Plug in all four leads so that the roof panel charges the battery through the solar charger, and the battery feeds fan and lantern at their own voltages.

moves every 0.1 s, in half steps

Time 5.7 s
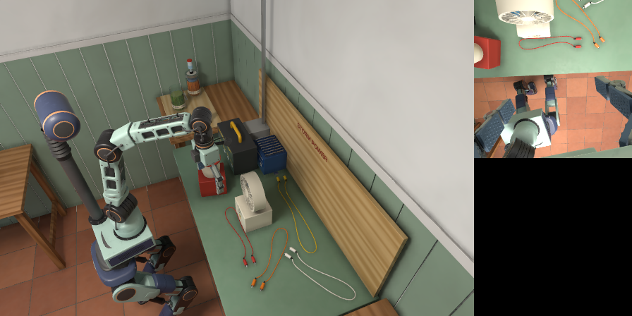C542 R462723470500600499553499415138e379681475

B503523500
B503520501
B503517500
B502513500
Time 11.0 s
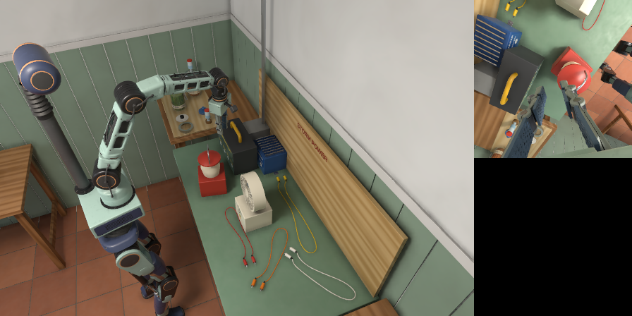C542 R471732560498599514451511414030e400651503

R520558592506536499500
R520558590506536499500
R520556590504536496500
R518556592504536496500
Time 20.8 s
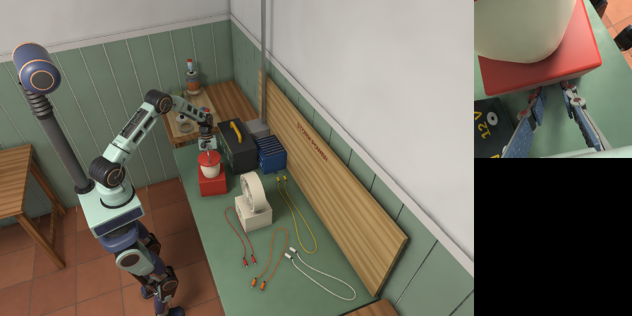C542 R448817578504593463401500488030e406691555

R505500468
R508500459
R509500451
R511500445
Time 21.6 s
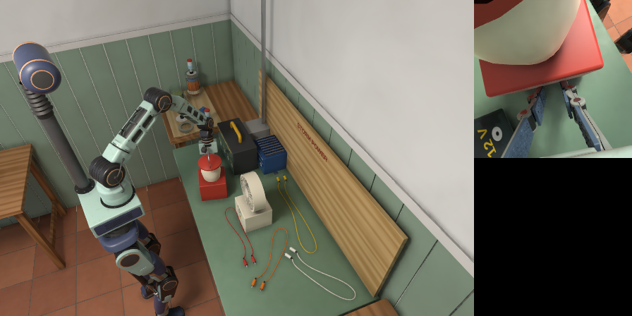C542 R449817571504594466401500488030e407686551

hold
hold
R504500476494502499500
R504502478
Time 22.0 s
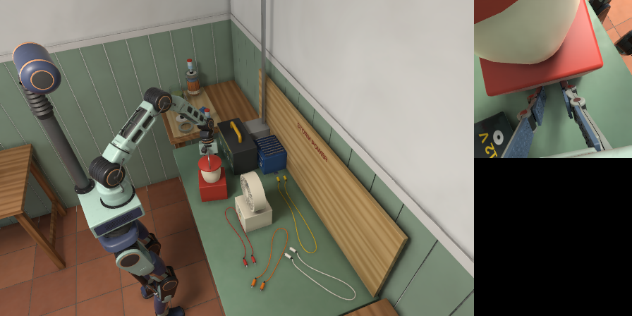C542 R449817570504593465401500488030e408686551

R504502480
hold
R503496494496500500500
R498488518496498500500
R494466546500494498500
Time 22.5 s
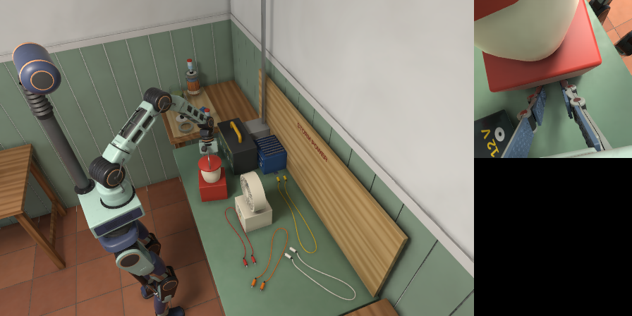C542 R449815572505593464401500487030e407687552

R492440570504486496500
R496418570508478497470
R498406562511470495500e470444475
R499404554514462495500
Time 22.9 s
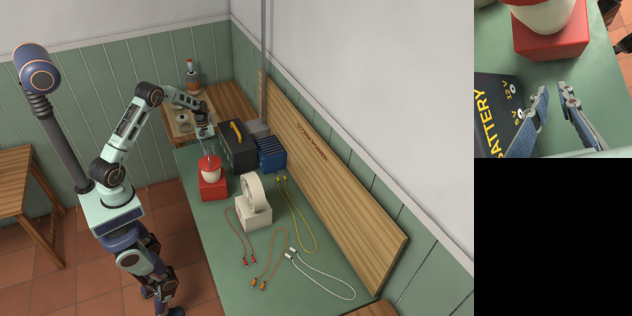C542 R448800585513595471404504472020e400678550

R499404552516452495500
R502410546518446496500
R504420545520444496500
R510432541520442498500
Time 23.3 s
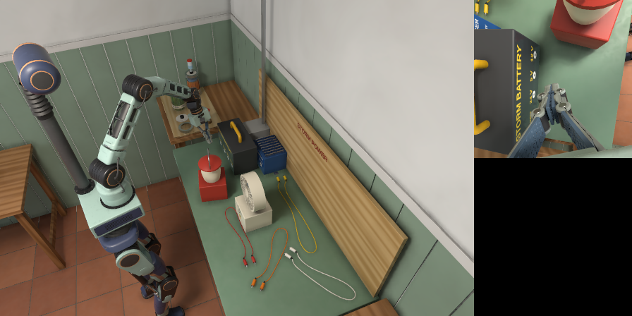C542 R448778597524597495426515435000e394664539

R514442539518442500500
R517452538518442502500
R521460538518440504500
R527468539518440506500
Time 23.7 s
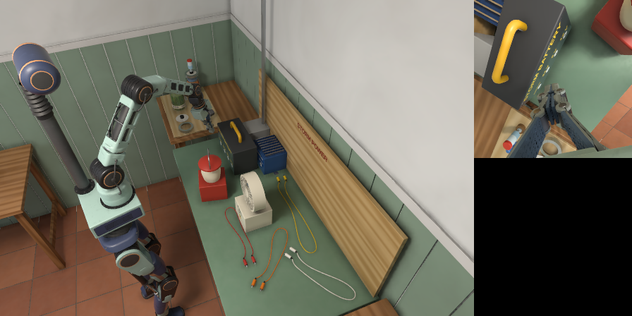C542 R452768605520596518461524411000e398659528

R530476541517438508500
R534482541517438510500
R538486542517440512500e591560468
R544492544515440511500e594582485
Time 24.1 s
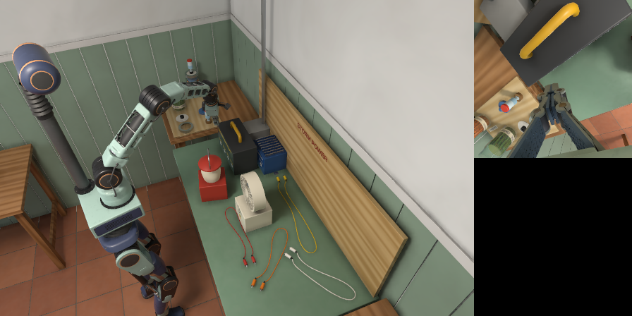C542 R460764615501594534501534406000e414667521

R550498545513440511500
R548508543511450509500
R545516536507464507500
R530514525504478504500
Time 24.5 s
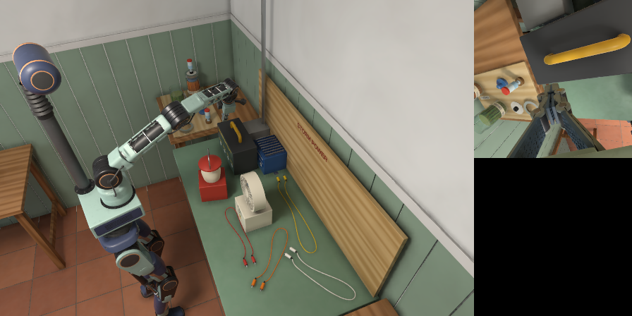C542 R470766623482591536529540413000e429689526

R513508511
hold
hold
hold
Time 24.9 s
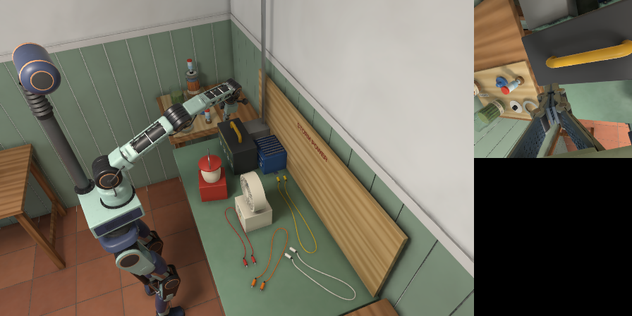C542 R471766624481591536531541414000e430694529

B504501500
B515503500
B530506500
B544509500
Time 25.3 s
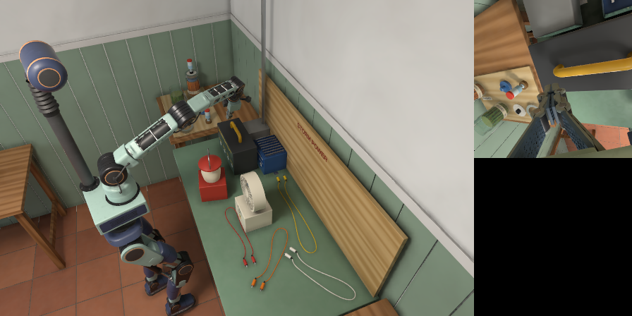C542 R477766629482591537531541414000e434693533

B552511500
B552511500
B547510500
B536507500
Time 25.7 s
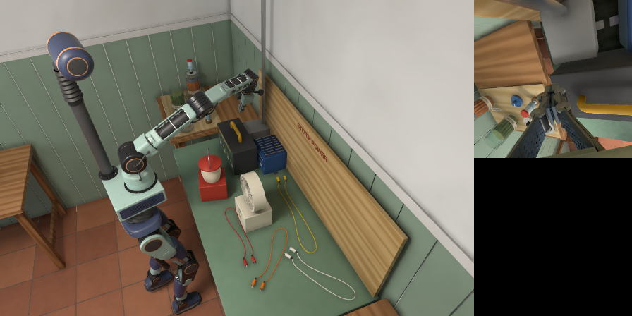C542 R493766645481591536530541414000e451694549

B521504500
hold
hold
hold
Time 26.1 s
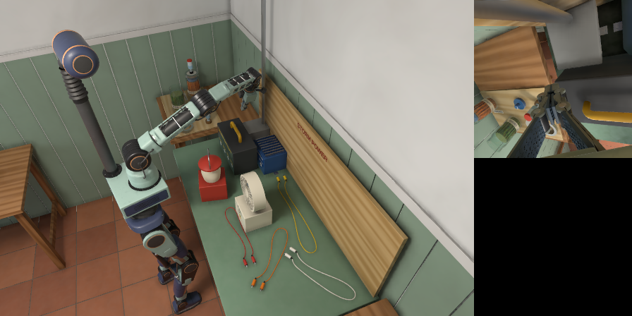C542 R496766647481591536530541414000e455694553

hold
hold
hold
R500526502
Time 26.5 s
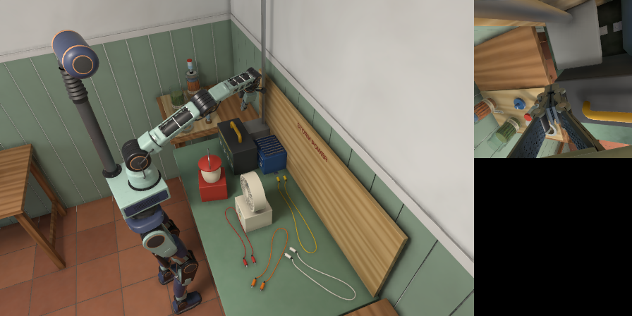C542 R496766647482591537530541414000e455693553

R502554504
R502576504
R502582504
R500584504
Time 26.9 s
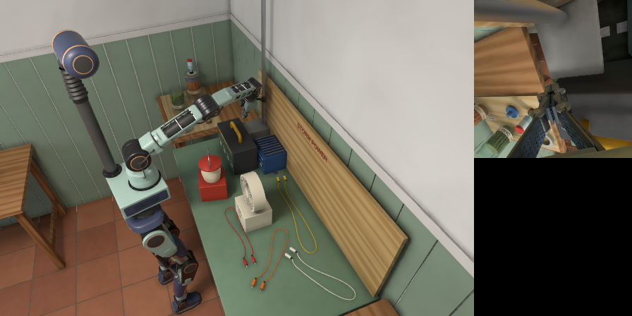C542 R496783648481591536531541414000e457700554

R500584504
R500570502
R500552500
R492528501500496498500
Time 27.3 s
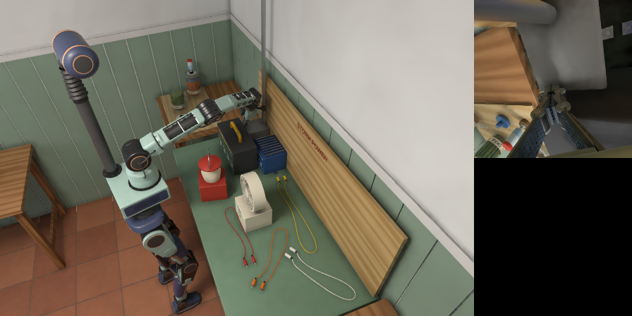C542 R496795649481591537531541414000e458707555

R480516504500492500500
R469516505498490502500
R459518506498488504500
R455518508498486504500
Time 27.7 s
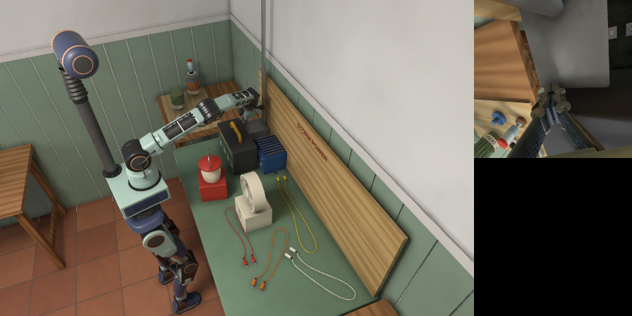C542 R494795649482591536537541416000e458706555

R449518507497484506500
R435520508497482506500
R425520509497482508500
R425518507
